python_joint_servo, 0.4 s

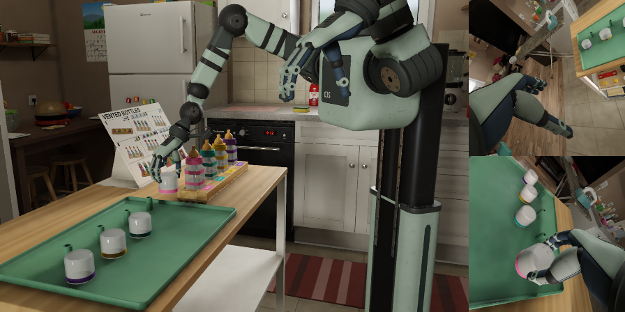R joints 122 0 -7 101 -21 13 -23, 556 -180 118, 0 0 -100, 92 38 0, 49, tips 13 7 105, 21 68 105, 5 68 105, -9 34 50. L joints 153 -8 -77 119 -69 -18 -22, 386 409 394, 0 0 -100, -100 0 0, 81, tips 13 10 103, 18 -89 104, 3 -90 105, -11 -90 102. Torso joints 791. Base. Camera 667 977 442, -25 -94 -23, -96 26 -1
right.servo_j([2.129, 0.006, -0.126, 1.758, -0.364, 0.226, -0.406])
right.gripper.move(0.049)
right.move_thumb(0.013, 0.007, 0.105)
right.move_index(0.021, 0.068, 0.105)
right.move_middle(0.005, 0.068, 0.105)
right.move_ring(-0.009, 0.034, 0.050)
left.servo_j([2.672, -0.134, -1.342, 2.078, -1.207, -0.314, -0.379])
left.gripper.move(0.081)
left.move_thumb(0.013, 0.010, 0.103)
left.move_index(0.018, -0.089, 0.104)
left.move_middle(0.003, -0.090, 0.105)
left.move_ring(-0.011, -0.090, 0.102)
torso.move(0.791)
base.move(0.000, 0.000, 0.000)

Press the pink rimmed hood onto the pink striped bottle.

right.servo_j([2.402, 0.103, -0.270, 1.967, -0.481, 0.107, -0.561])
right.gripper.move(0.034)
right.move_thumb(0.016, 0.044, 0.095)
right.move_index(0.018, 0.048, 0.101)
right.move_middle(0.005, 0.050, 0.100)
right.move_ring(-0.009, 0.034, 0.049)
left.servo_j([2.671, -0.134, -1.341, 2.077, -1.206, -0.313, -0.377])
